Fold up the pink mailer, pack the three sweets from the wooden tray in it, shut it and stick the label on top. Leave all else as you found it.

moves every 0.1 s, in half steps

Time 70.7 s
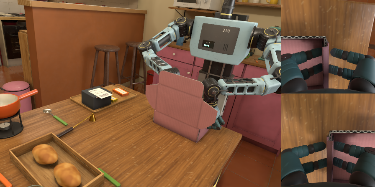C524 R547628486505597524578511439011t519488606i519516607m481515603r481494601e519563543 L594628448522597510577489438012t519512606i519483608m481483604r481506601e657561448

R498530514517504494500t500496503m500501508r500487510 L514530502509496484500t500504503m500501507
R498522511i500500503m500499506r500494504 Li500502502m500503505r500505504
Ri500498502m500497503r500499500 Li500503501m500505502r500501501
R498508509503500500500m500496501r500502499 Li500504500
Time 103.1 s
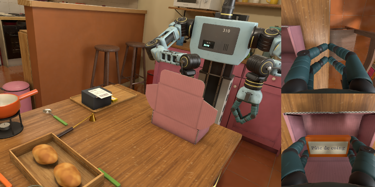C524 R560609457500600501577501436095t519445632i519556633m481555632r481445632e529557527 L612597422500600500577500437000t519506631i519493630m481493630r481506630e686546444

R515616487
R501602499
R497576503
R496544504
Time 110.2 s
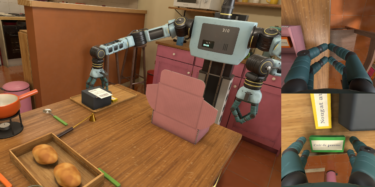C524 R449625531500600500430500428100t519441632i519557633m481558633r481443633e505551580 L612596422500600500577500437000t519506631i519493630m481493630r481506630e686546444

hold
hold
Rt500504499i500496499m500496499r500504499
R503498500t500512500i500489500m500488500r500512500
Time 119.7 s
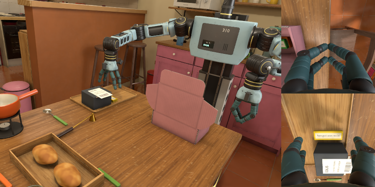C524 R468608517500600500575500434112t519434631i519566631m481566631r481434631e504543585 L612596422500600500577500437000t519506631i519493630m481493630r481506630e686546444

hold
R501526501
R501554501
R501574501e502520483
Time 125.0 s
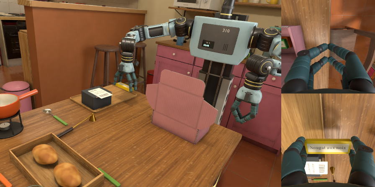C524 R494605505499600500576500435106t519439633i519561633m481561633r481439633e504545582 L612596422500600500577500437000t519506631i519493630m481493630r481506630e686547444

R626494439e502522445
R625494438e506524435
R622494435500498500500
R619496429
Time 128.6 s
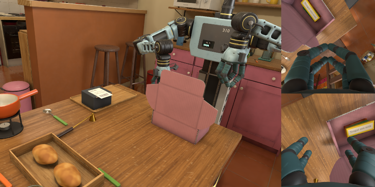C524 R538599483512599498547493412089t519447631i519552631m481552631r481449631e511558554 L590562430500600500598500521000t519506631i519493630m481493630r481506630e665527438

R442486534502546486500t500506500i500496500m500496500 L434462516500450500500e432454509
R451484518504546484500t500506500i500495500m500495500r500505500 L424472518500450500500
R458484508502548486500t500505500i500495500m500495500r500506500 L417480517499450501500
R460484502502548486500t500506500i500495500m500495500r500506500 L414486517500452503500
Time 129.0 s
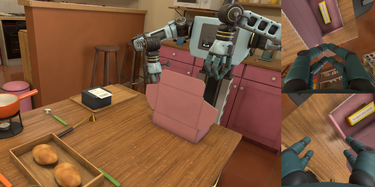C524 R529596485520598495521491403077t519453631i519547631m481547631r481455631e508556562 L577557433501600500588499548000t519506631i519493630m481493630r481506630e653520440

R462484500502548486500t500506500i500495500m500495500r500506500 L414488517499452501500
R465484500501548484500t500505500i500495500m500495500r500506500 L414488517499452501500
R464484497501548484500t500505500i500495500m500495500r500506500 L416496518499452501500
R464484497501546484500t500505500i500495500m500495500r500505500 L423504516499456501500
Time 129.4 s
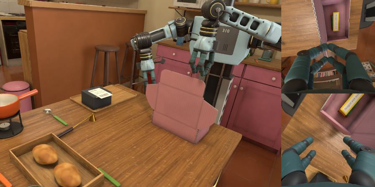C524 R523594485527596490492491401066t519460631i519541631m481542631r481462631e507555566 L562556435501600501571499571000t519506631i519493630m481493630r481506630e638518445

R464484497501546487500t500505500i500495500m500495500r500505500 L447506511499468501500
R466482499501546487500t500505500i500495500m500495500r500505500 L473504505
R467484497502548486500t500505500i500495500m500495500r500505500
R469482496502548486500t500505500i500495500m500495500r500505500
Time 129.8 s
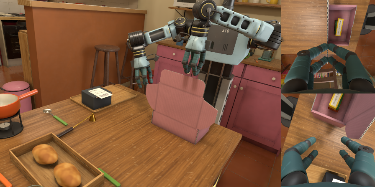C524 R517591484531594483465494406055t519466631i519536631m481536631r481467631e506554568 L557556436501600500563499578000t519506631i519493630m481493630r481506630e631518449

R467484492502548486500t500505500i500495500m500495500r500505500
R467488486501546487500t500505500i500495500m500495500r500505500
R473496462499540489500t500505500i500495500m500495500r500505500
R483504441500532492500t500505500i500495500m500495500r500505500
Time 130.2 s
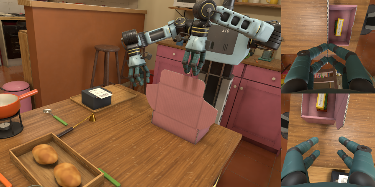C524 R511589480533591475442499418044t519471631i519531631m481531631r481472631e506554569 L557556436500600500563500578000t519506631i519493630m481493630r481506630e631518449

R493506448500520494500t500505500i500495500m500495500r500505500
R500504467t500505500i500495500m500495500r500505500
R502500489500504500500t500505500i500495500m500495500r500505500
Rt500505500i500495500m500495500r500505500
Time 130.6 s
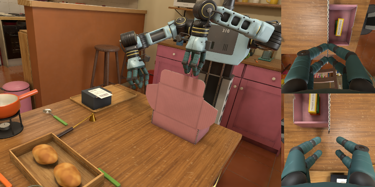C524 R510590474533591473437500422032t519477631i519526631m481526631r481477631e508555563 L557557436500600500563500578000t519506631i519493630m481493630r481506630e631518449

Rt500505500i500495500m500495500r500505500
Rt500505500i500495500m500495500r500505500
Rt500505500i500495500m500495500r500505500
Rt500505500i500495500m500495500r500504500
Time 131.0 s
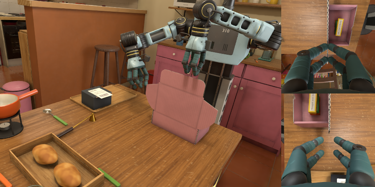C524 R510590474533591473437500422021t519483631i519520631m481520631r481483631e508555563 L557557436500600500563500578000t519506631i519493630m481493630r481506630e631518449

R504498498t500505500i500495500m500495500r500504500
Rt500505500i500495500m500495500r500504500
R504498498t500505500i500495500m500495500r500504500
Rt500505500i500495500m500495500r500504500
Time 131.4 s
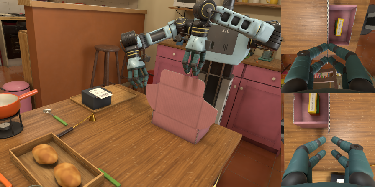C524 R511590474533591473437500422010t519489631i519515631m481515631r481487631e508555563 L557557436500600500563500578000t519506631i519493630m481493630r481506630e631518449

Rt500505500i500495500m500495500r500504500
Rt500505500i500495500m500495500r500504500
R504498501t500505500i500495500m500495500r500504500
Rt500503500i500495500m500495500r500504500 L504506498
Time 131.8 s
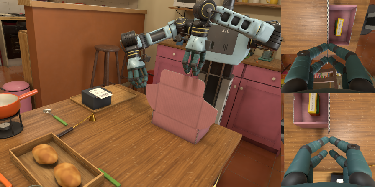C524 R511590474533591473437500422000t519495631i519510631m481509631r481491631e508555563 L557557436500600500563500578000t519506631i519493630m481493630r481506630e631518449

Ri500495500m500495500r500504500 L504522498
Rt500505498i500492497m500492497r500507497 L510530507
Rt500517491i500475486m500476486r500523487 L524526524e529512483
Rt500514492i500479488m500480488r500519489 L539518544
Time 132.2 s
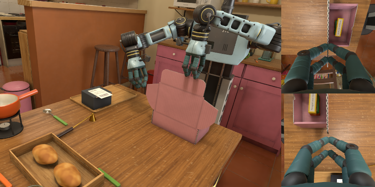C524 R511590474533591473437500422000t519497631i519507631m481505630r481495630e508555563 L559560438500600500563500578000t519505630i519494629m481495629r481505630e633520448

Rt500507497i500489495m500491496r500509496 L551516557t500494498i500506498m500505498r500494497
Rt500502499i500496498m500498499r500502499 L552520558r500494498
Rt500501499 L548526552t500493498i500506499
Ri500496498r500502499 L540536545r500494498
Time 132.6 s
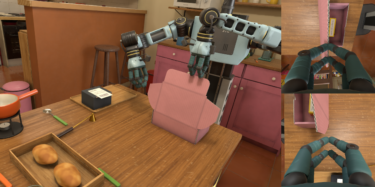C524 R511590474533591473437500422000t519495631i519508631m481507631r481494631e508555562 L567562447500600499563501578000t519505631i519495629m481495629r481505630e641521443

Rm500497498 L537550539m500505499
Rt500502499i500496498 L533564535501500499500t500492497i500506498
L527578527t500492497i500507498m500506498r500493497
L519578518t500493497i500506498
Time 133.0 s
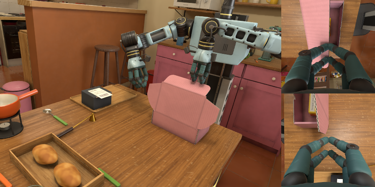C524 R511590474533591473437500422000t519495631i519508631m481507630r481493631e508555562 L571572453500600500563500577000t519505631i519496630m481496630r481505630e646526441

L510572509t500494497i500507497r500493497e507526498
L503562500t500493497i500509497m500507497r500491497
Ri500497498 L495554493t500492496i500510495m500509496r500490495
L512542492501500501500t500490496i500512495m500511495r500488494
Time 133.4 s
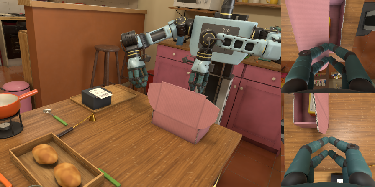C524 R511590474533591473437500422000t519495631i519508631m481507630r481493631e508555563 L571582453500600500563500577000t519506632i519495630m481495630r481506631e647530441

L555524499t500489495i500513494m500512494r500487493
R503500500 L596508493506500508500t500488494i500514493m500513493r500485492
L619500468512500516500t500488494i500516492m500515493r500484492
L620498439518500522500t500487493i500517491m500516492r500483491
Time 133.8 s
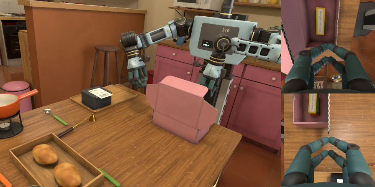C524 R511590474533591473437500422000t519495631i519508631m481507630r481493631e508555563 L585584450494600504563501577000t519505631i519495631m481495630r481506631e661533439

L614498417522500526500t500493497i500509496m500508497r500491496
L592502400522500526500t500496498i500504498m500502499r500497498
L557508384521500525500t500497498i500503498e579504515
L520514375518500522500e520506505
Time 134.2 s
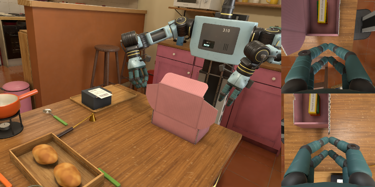C524 R511590474533591473437500422000t519495631i519508631m481507630r481493631e508555563 L599585433479596517563500577000t519506631i519494631m481494631r481507631e684535441

L490518369517500520500t500497498e474512496
L470522375514500518500e441516490
L455528389512500516500
L455526419508500512500
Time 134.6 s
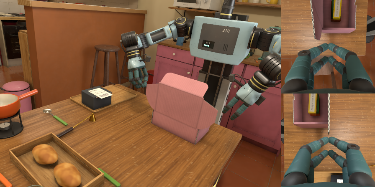C524 R511590474533591473437500422000t519495631i519508631m481507630r481493631e508555563 L594589413470592526564499577000t519506631i519494630m481494631r481507631e677537440

L468518455i500503498
L484508482
L494500497499498501500
Lt500497499i500503499
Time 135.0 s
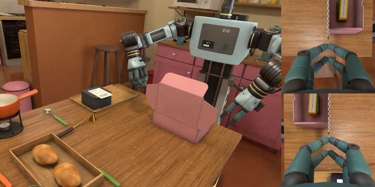C524 R511590474533591473437500422000t519495631i519508631m481507630r481493631e508555563 L591590409467591527563500577000t519506631i519493630m481494631r481507631e671539439

Lt500498499m500502498r500497498
L501500501
hold
L500500503
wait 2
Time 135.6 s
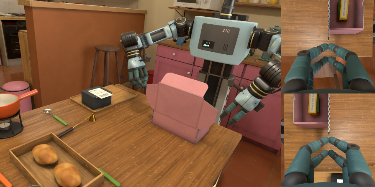C524 R511590474533591473437500422000t519495631i519508631m481507630r481493631e508555563 L591591409467591527563500578000t519506631i519493630m481493630r481507630e671539439

R514500491 L488500513
R525500482 L478500524m500503499
R531502493 L486500533
R530502511 L504502534r500496499
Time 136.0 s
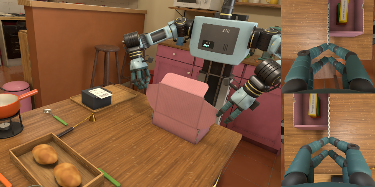C524 R514591472533591474437500423000t518496630i519508630m481507630r481493631e508556561 L588591412467591526563500578000t518506630i519494630m481493630r481507630e670539439

R535504530t500507497i500490495m500489495r500510495 L522504541t500497499
R543508539t500517489i500474484m500474483r500526483e496502540 L528508550t500486494i500518490m500518491r500481490
R548512539t500527481i500462470m500462469r500537469 L529510557t500476485i500532476m500532477r500467476
R551512536i500462469m500462468r500538468 L525512558t501472480i500538467m500538468r500461467
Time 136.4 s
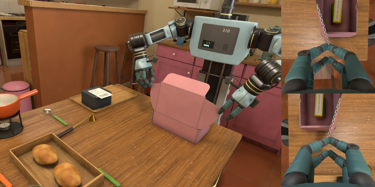C524 R520592478532591473437500423000t518499629i519505629m481505629r481495629e508556567 L593592419467591526563501578000t518503629i519495629m481495629r481505630e678540440

R557512530t501525482 L517510562t501473480i500538468
R560508520 L508508562t501474482i500537469m500537469
R563506511t501525483 L497506565
R565506503i500462469 L489506566i500538468e507498501
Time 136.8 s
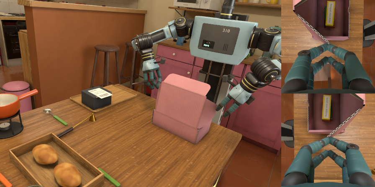C524 R530593481532591473437500423000t518499629i519506630m481505629r481495629e508558571 L594593429467591526563501578000t518502629i519495629m481496629r481505630e684540442

R565506494m500463469r500537469 L480506563t501477486i500533476m500532477r500467476
R555504490500498500500t501523485i500464472m500466473r500534473 L480504552500502500500t501479488i500530480m500528481r500471480
R505496513499490504500t501513492i500474483m500476484r500524484 L512496508494510500500t501489493i500520488m500518489r500481488
R451486533496482510500t500492500i500498496m500501497r500499497 L543486458489518501500t500508500i500498498m500496499r500503498
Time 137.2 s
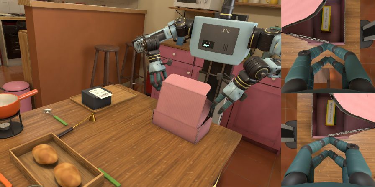C524 R536594481532591474439499421000t518498629i519507630m481505630r481495629e509559569 L593594435468591526565502576000t518504630i519494630m481495629r481505630e684540441

R409478520495472517500t500478502i500517501m500520502r500480502 L536478416483528501500t500521501i500481501m500480502r500520501
R396476484494466522500t500477502i500520501m500522502r500478502 L502474397480534501500t500522501i500479501m500478502r500521501
R397476441495462523500t500482502i500520502 L461478389476538500500i500481502
R410480412495464523500i500513501 L431480394476538500500
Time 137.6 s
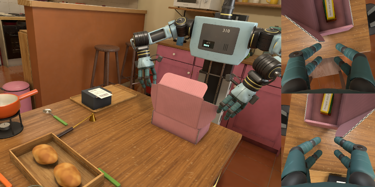C524 R521590480527593476453491412029t518476631i519521631m481523631r481477631e507556568 L594591420471593522577509564031t518525631i519477631m481477631r481523631e679539440

R453484392497472519500i500509500 L402486432480528501500m500496500r500504500e369484489
R499488391498482514500i500504500 L391488479486518501500
R536492430498490509500i500501500 L423492522492510500500
R553496478497494506500i500498500 L468494550494506500500
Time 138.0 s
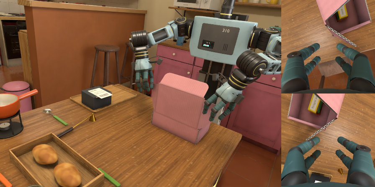C524 R518589462523595479467487407039t518473631i519529631m481527631r481473631e510553550 L578589413474595518585513551037t518527631i519473631m481473631r481527631e661537439

R561500510496494504500 L499498561496506502500
R565502518497494503500 L507502566497506503500
R564508515 L504508566
R561512513499494501500t501499500 L501514564497506503500
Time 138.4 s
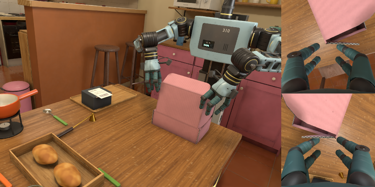C524 R528589465521595478470485406038t518473631i519527631m481527631r481473631e511555551 L578590424474595517586515549037t518527631i519473631m481473631r481527631e665538439

R558520520492490506500 L508522559492510506500
R551526530485486513500t501500499 L518528554484514512500
R544532538478492518500 L528532550480508517500
R537536539475500518500e492514566 L532536545477500519500t501500500
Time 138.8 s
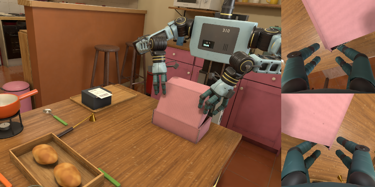C524 R536594469515594470477474406038t519473630i519527631m481527631r481473631e511559557 L581594432468594509587525542037t518527631i519473631m481473631r481527631e673540440

R531538537473504521500 L530538541474496522500
R527538533471502523500 L526538534471498525500
R522530523474494522500t500500501 L517530529473508521500
R519522515481486521500 L510522522477514517500e533502508
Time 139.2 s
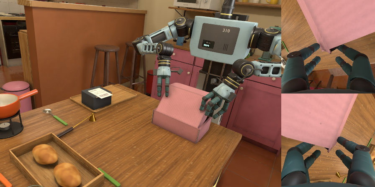C524 R540600474504590456482457412039t519472631i519528631m481527631r481473631e510561568 L585600437456590495583542535037t519527631i519473631m481473631r481527631e684542442

R515516508487480520500 L504514517478520512500t500501500
R512514505488478522500 L502512513478522510500
R512514505488474525500 L502514513475526507500
R513514504487472526500i500498500 L502514513472528507500
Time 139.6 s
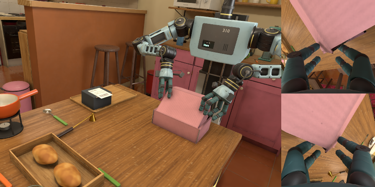C524 R541602474498586450499450414041t519472631i519529631m481527631r481473631e510561571 L585602439451586489585550518039t519528631i519473631m481473631r481527631e687542443

R510510504492478520500 L502510510478522504500
Rt500502500i500497500
R503502500499494504500 Lt500499501
Rt500503499i500496500
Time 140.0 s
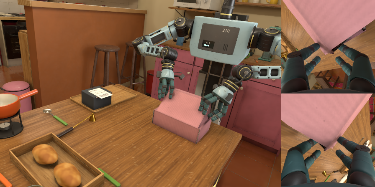C524 R542603475497585447509447416041t519471632i519529631m481527631r481473631e510561572 L585603440449585486585552507039t519528631i519473631m481473631r481527631e688543444

L501500501t500498500
Rt500504499
R495488506507506498500t500499500i500501500m500504500r500496500
R484464518514518494500 Lt500498500
R480448522522528490500t500498500i500502500
